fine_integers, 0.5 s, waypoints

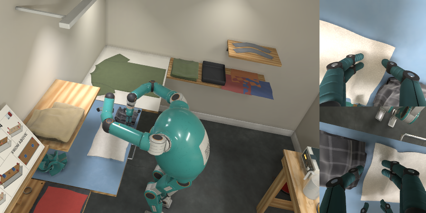R 410 -107 854, 5 8 -100, -45 89 5, 41, tips 0 -30 146, 12 28 146, -12 28 146. L 554 -37 851, 6 9 -99, 46 -88 -5, 41, tips 0 29 146, 12 -29 147, -12 -28 147. Base. Camera -162 1332 2351, 18 -75 -64, -93 -33 13
40979,-10706,85391,-7031,29945,1083,4106,0,-2991,14576,1151,2823,14612,-1151,2827,14612,55397,-3652,85130,-29825,-7301,-1193,4080,0,2939,14558,1152,-2853,14660,-1151,-2849,14654,0,0,0

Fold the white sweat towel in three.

39291,-9555,85064,-3026,30511,1620,4110,0,-2987,14582,1152,2858,14619,-1151,2863,14619,56629,-6805,85034,-30193,-2867,-1203,4089,0,3020,14570,1151,-2842,14667,-1152,-2868,14661,-21,11,3
